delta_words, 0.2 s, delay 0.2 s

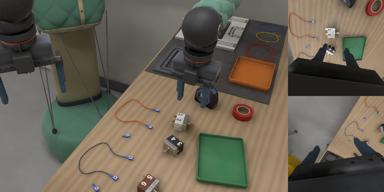R -237 403 509, 0 100 0, 94 0 33, 110. L 128 509 612, 0 100 1, 88 0 -47, 55. Camera 643, 0 63 77, 100 0 0

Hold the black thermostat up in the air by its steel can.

R up 1 tipaway 0 L left 48 down 52 near 53 cw 17
